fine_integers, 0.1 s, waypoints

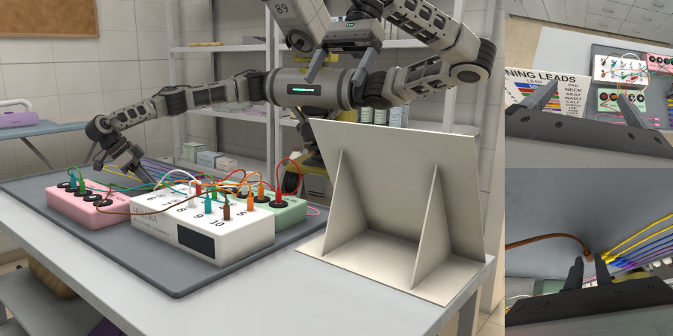R 498 -280 29, -43 43 -79, -71 -70 0, 21. L 503 283 339, 60 -16 -79, -26 -97 0, 110. Base. Camera 1294 659 388, -78 -57 -26, -58 81 -2
49799,-27960,2937,-25494,10610,8622,2100,50290,28282,33923,28703,-3727,9889,11000,0,0,0

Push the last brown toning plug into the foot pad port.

49831,-27980,2460,-25528,10627,8537,2100,50283,28292,33927,28719,-3787,9872,11000,-2,1,1
